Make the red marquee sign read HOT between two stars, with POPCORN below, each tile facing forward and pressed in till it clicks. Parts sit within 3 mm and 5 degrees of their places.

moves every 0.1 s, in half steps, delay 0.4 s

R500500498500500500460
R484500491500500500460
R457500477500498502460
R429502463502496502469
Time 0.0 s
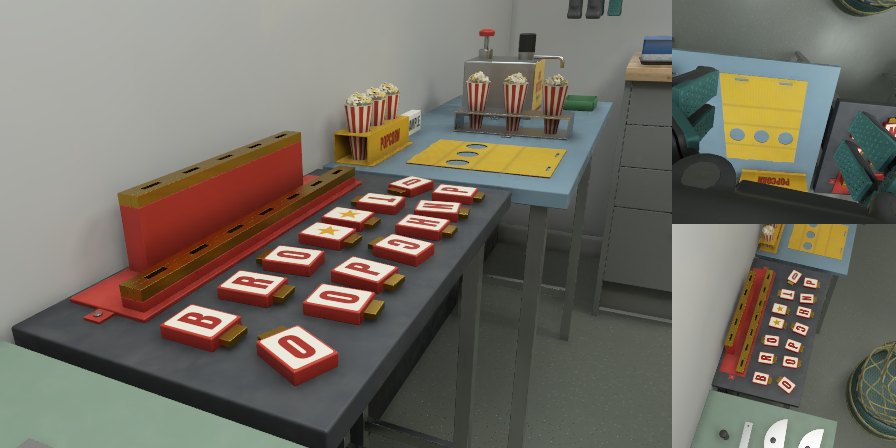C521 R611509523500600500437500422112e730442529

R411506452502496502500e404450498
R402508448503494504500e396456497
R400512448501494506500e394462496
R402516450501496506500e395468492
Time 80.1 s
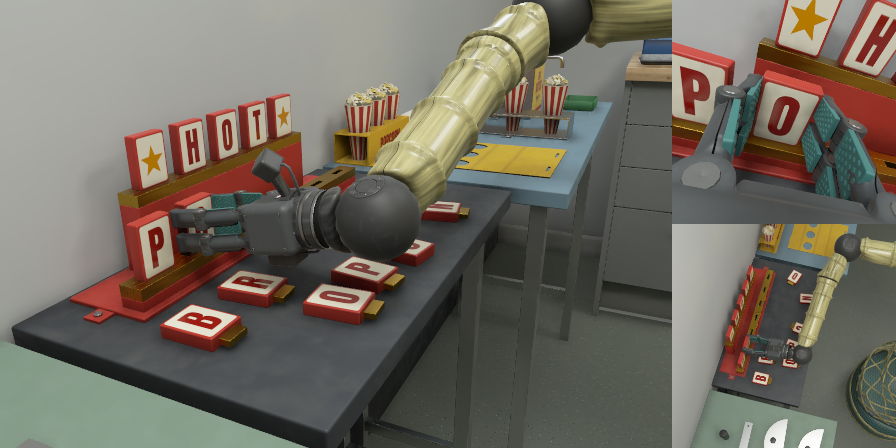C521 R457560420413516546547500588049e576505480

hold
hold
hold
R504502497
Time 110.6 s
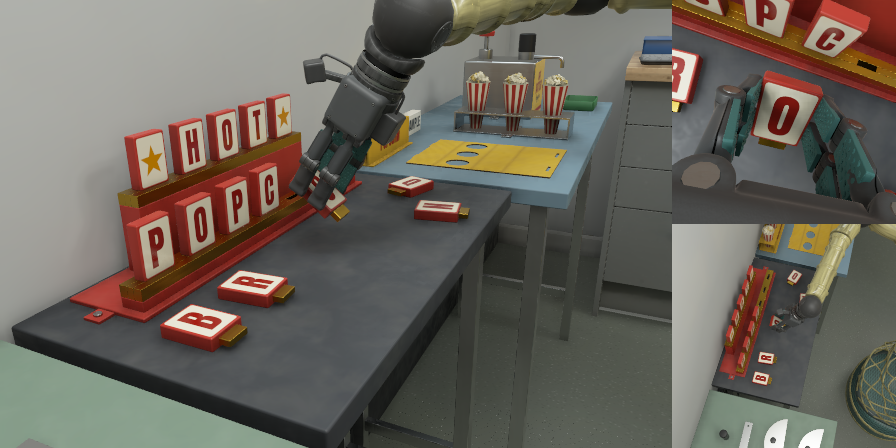C521 R492552439449582526544499590049e602492513

R486498559516500534500
R485502557516502534500
R485504553516502532500
R482508548516502534500
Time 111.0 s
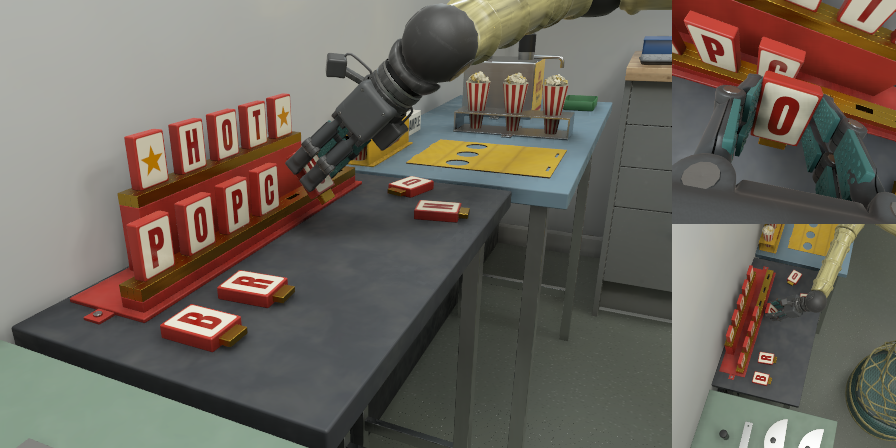C521 R490550453431563536545499589049e610495520

R482510538516502534500
R486512523515502530500
R488510512512502524500
R492506503507500515500
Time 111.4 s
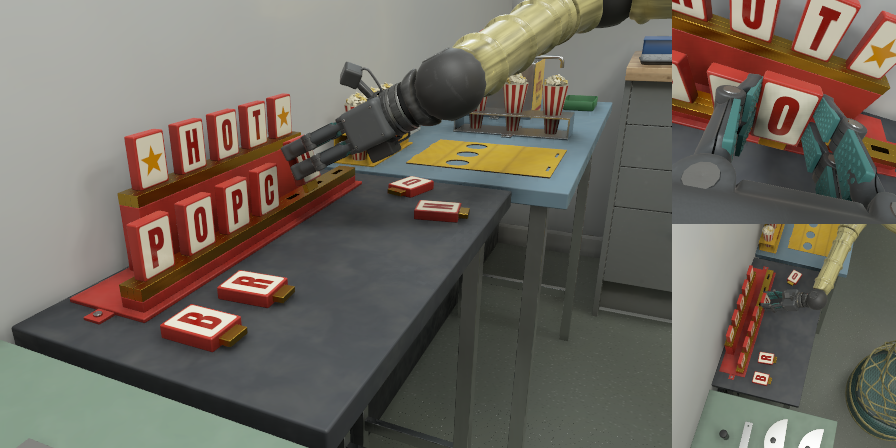C521 R487550465419540542546500589049e615501523

R498502500503500506500
hold
hold
R500508498
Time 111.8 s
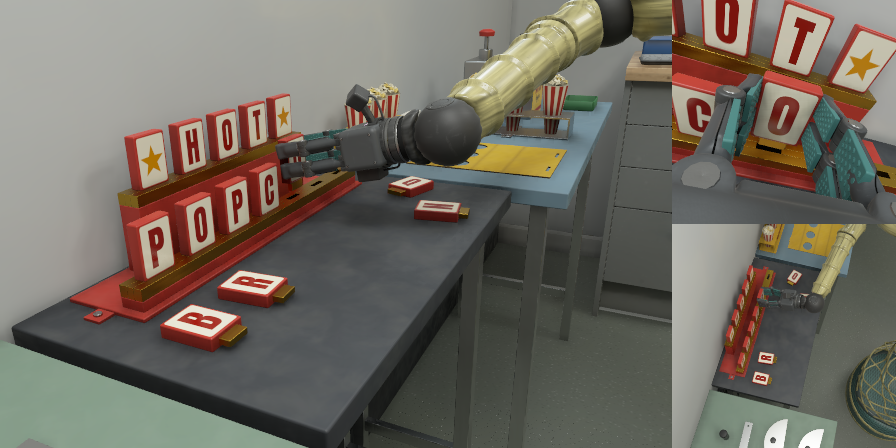C521 R484553469413519546547500588049e616508523

R500516498
R500518500
R500514500
R500514500
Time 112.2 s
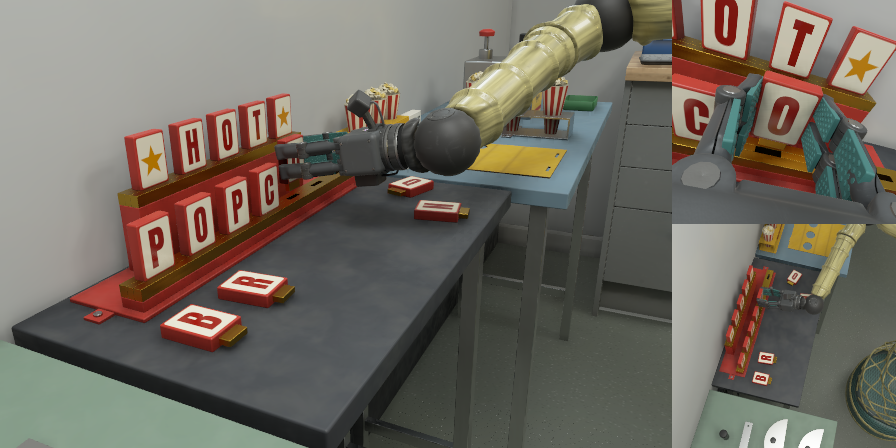C521 R484553470413517546547500588049e615508523

R500514500
R500510500
hold
hold
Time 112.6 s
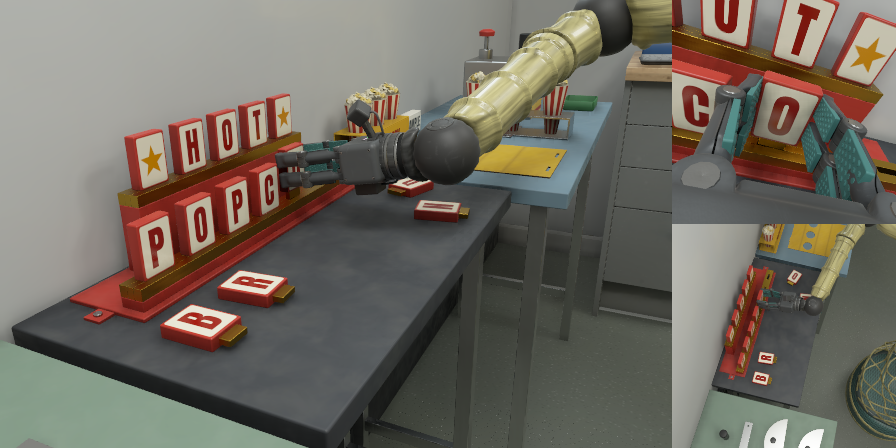C521 R484557469413518546547500588049e615511522

R502500498502500500500
hold
R500502500
R500512500
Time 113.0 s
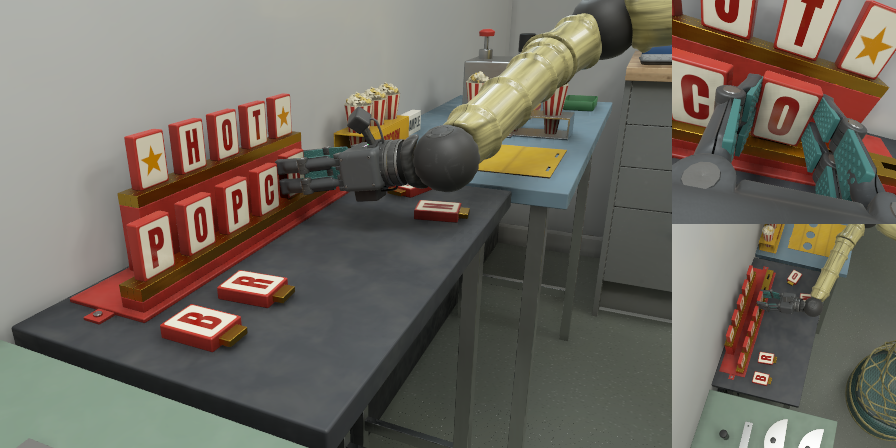C521 R484559470413518546547500588049e615511522

R500524500
R500526500
hold
R500510500
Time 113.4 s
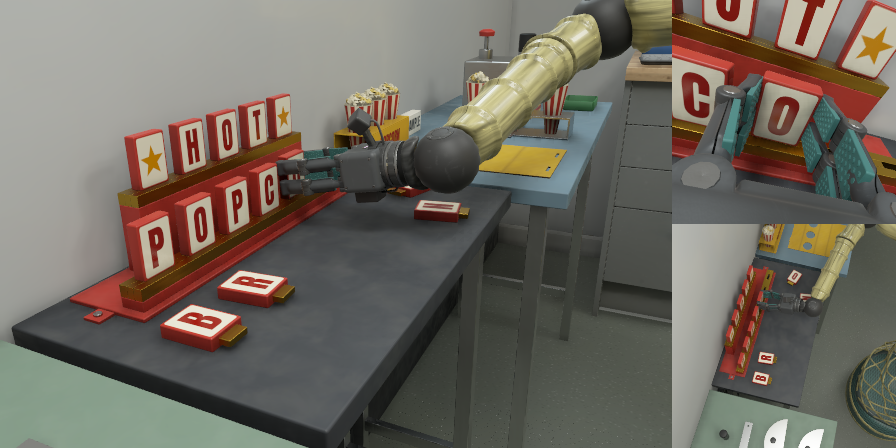C521 R484559469413517546547499588049e615512522

R500496500
R500494500
hold
hold
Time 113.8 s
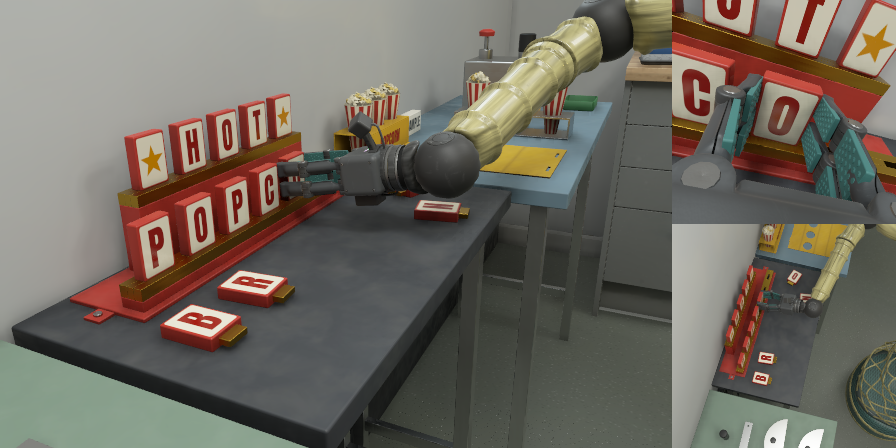C521 R484560469413516546547500588049e615512522

R500494500500500498512
hold
R502498500
hold
R511500494
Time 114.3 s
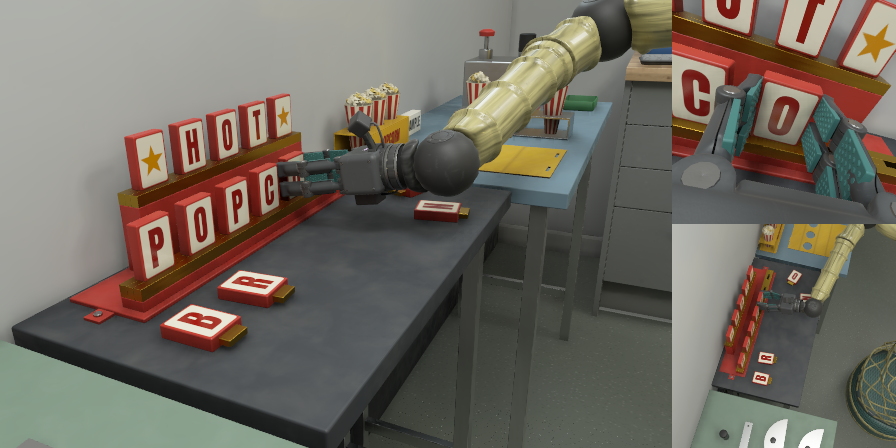C521 R484560469413517546547500588049e615512522

R533494482
R537490469497500494500
R519490458494498487500
R499494449490498477500
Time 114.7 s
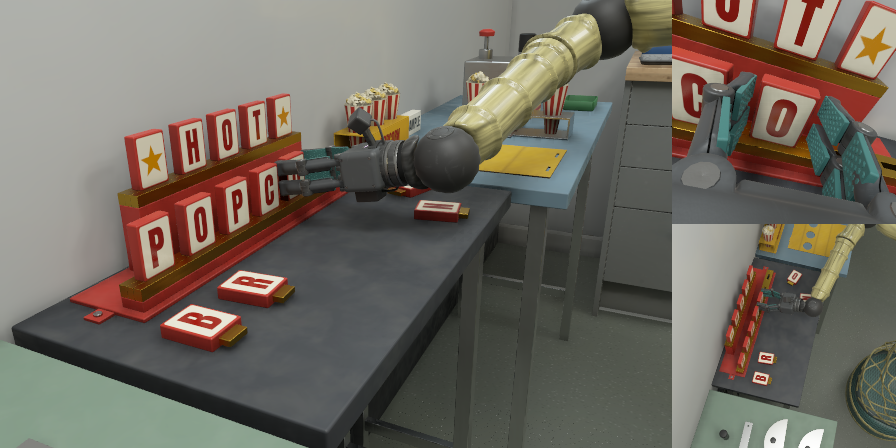C521 R484559469413517546547499588061e615511522

R489498445487500472500
R486500443484500468500
R484502444484498466500
R482500444484498466500
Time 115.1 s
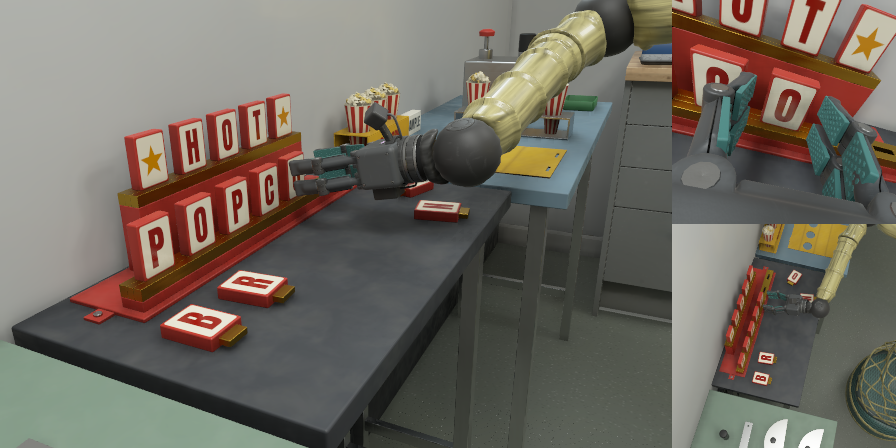C521 R490557462414525545546499589061e614508522

R482502444484498466500
R483502446484498466500
R483502448484498466500
R483502448484498466500
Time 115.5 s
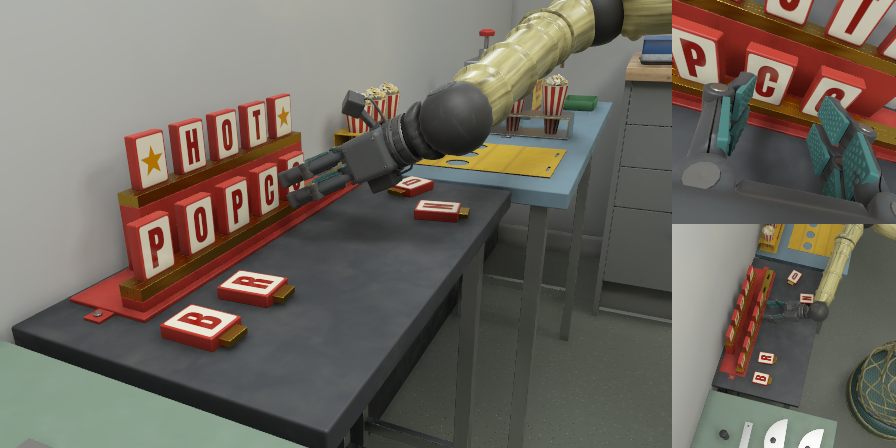C521 R486558450423549540545499589061e605503515

R483504448484498468500
R483504448484498468500e462504458
R483504450484498468500
R484504452484498466500
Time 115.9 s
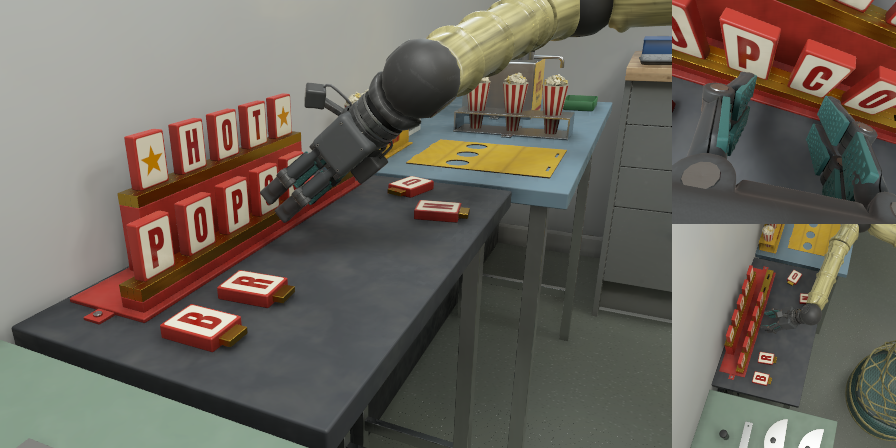C521 R482558439438571532544498590061e596500507

R484504452484500466500
R484506452484500468500
R484506452486498468500
R484506454486498468500
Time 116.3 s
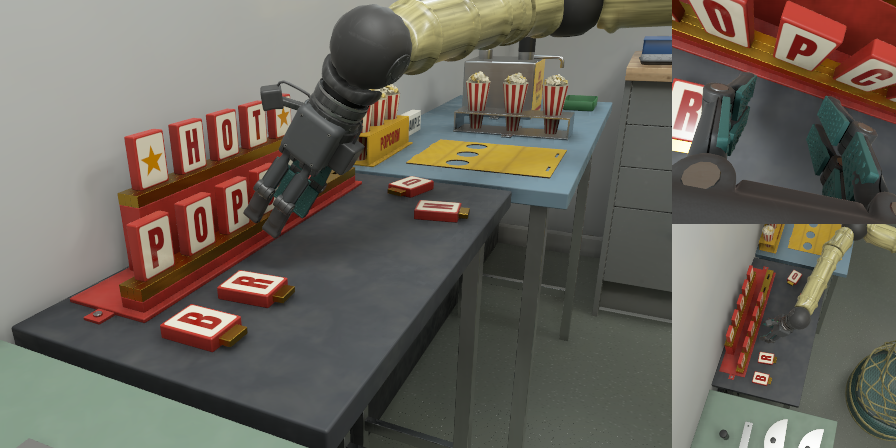C521 R478559428457587522543498590061e587501497

R484508454484498468500
R487510460484498468500
R488510466484498468500
R491512473485498470500
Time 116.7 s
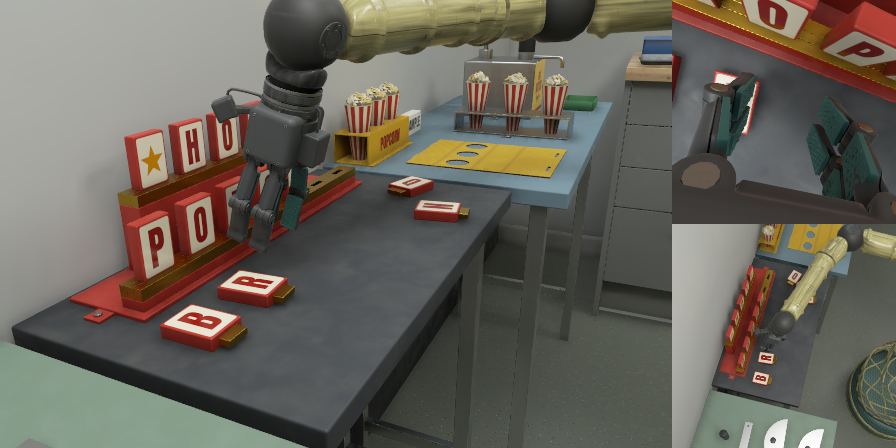C521 R474560417480597511542498591061e578502483

R495512483487500474500
R499508492491500481500
hold
R502500498
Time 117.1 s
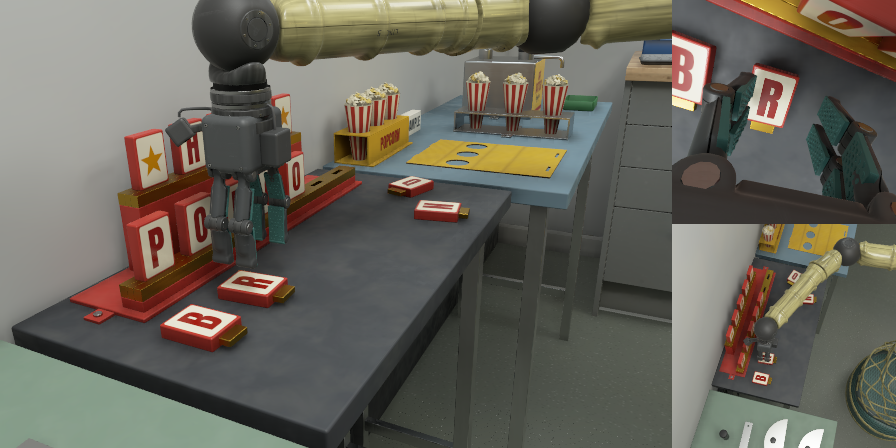C521 R471563409505600499540500592061e571506469

hold
R500500500
R498508502
R498524502502500500500
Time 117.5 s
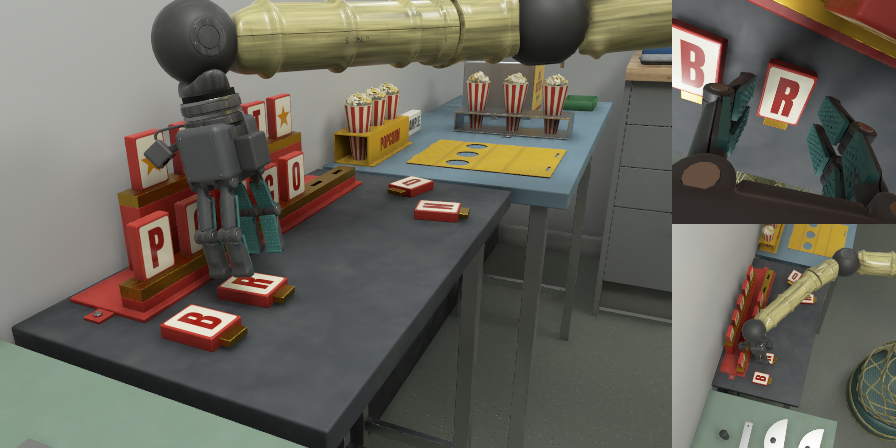C521 R471564407516598493540501592061e569507465

R500534500
R500534498
R500524500
R500512502e502516500
